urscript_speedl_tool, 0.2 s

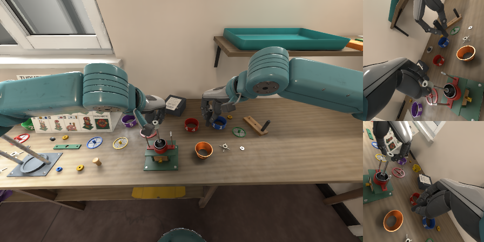R 99 295 315, 0 100 0, -50 0 87, 7, tips 15 34 125, 24 55 125, 6 56 125. L -91 301 293, -14 98 12, -49 3 -87, 14, tips 14 -32 124, 24 -61 125, 6 -62 125. Base. Head 0 45. Camera 524, 0 71 71, 100 0 0

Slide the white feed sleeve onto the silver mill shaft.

speedl(in_tool([0.000, 0.000, 0.000, 0.00, 0.00, 0.00]), a=5) # right
rq_move(255) # right
set_thumb([0.000, 0.000, 0.000]) # right
set_index([0.000, 0.000, 0.000]) # right
set_middle([0.000, 0.000, 0.000]) # right
speedl(in_tool([0.005, 0.002, 0.020, 0.00, 0.00, 0.00]), a=5) # left
rq_move(255) # left
set_thumb([0.000, 0.000, 0.000]) # left
set_index([0.000, 0.000, 0.000]) # left
set_middle([0.000, 0.000, 0.000]) # left
set_base([0.000, 0.000, 0.00])
set_head([0.00, 0.00])
